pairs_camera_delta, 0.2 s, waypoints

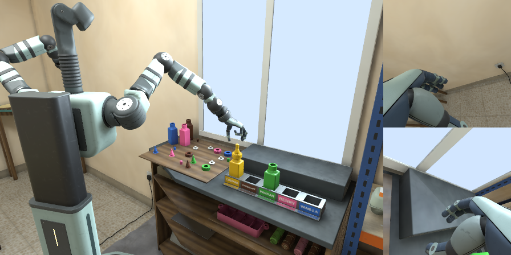R 211 53 1189, 6 95 29, 100 -7 1, 48, tips 13 9 105, 20 70 106, 5 69 106, -9 34 55. L -660 -242 1390, 2 95 32, -9 32 -94, 81, tips 13 10 103, 18 -89 104, 3 -89 105, -11 -90 102. Base. Camera 593, -2 -95 -32

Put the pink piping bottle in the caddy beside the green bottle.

R: position x=-36 y=-13 z=+41 rotation rx=+0.0 ry=-5.9 rz=-1.5 grip=+1 thumb thumb_x=-1 thumb_y=-1 thumb_z=+0 index index_x=+0 index_y=+0 index_z=+0 middle middle_x=+0 middle_y=+0 middle_z=+0 ring ring_x=+0 ring_y=+0 ring_z=+0 | L: position x=+1 y=+0 z=-1 rotation rx=+0.0 ry=-0.1 rz=+0.1 | base forward=+0 left=+0 turn_left=+0.0
